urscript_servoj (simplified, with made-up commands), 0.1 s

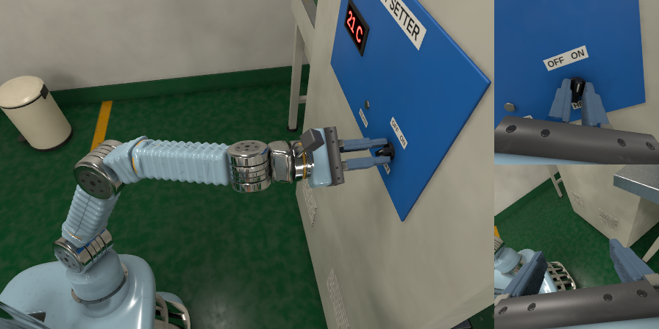R joints 8 -14 -14 95 35 88 100, 379 -295 845, 37 75 -55, 85 -51 -11, 94. L joints -31 29 -9 59 -80 24 -146, 745 100 1000, 100 -1 0, -1 -87 -50, 20. Torso joints 173. Camera 502 -254 1448, 3 63 -78, 99 -11 -5
right: servoj([0.1433, -0.2469, -0.2426, 1.6654, 0.6072, 1.5325, 1.7374])
right: rq_move(0)
left: servoj([-0.5441, 0.5091, -0.1492, 1.0250, -1.3966, 0.4143, -2.5528])
left: rq_move(201)
set_torso([0.173])

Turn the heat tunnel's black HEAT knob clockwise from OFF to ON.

left: servoj([-0.5416, 0.5080, -0.1472, 1.0259, -1.3943, 0.4110, -2.5577])
left: rq_move(194)
